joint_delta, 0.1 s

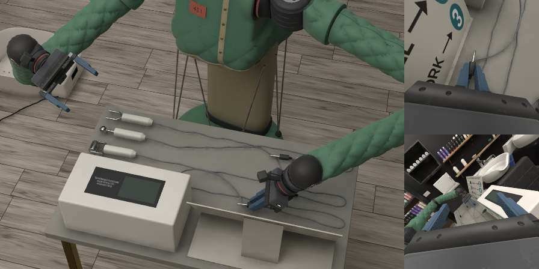R joints 45 33 -16 117 -80 64 3, 717 -109 330, 20 97 -12, 88 -23 -42, 110. L joints 74 81 -81 119 -73 55 -41, 649 379 28, 20 -57 -80, -94 -33 0, 14. Torso joints 527. Camera 1683 737 1595, -58 -29 -76, -44 90 -1

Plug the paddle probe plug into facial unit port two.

L514495506546417474672486
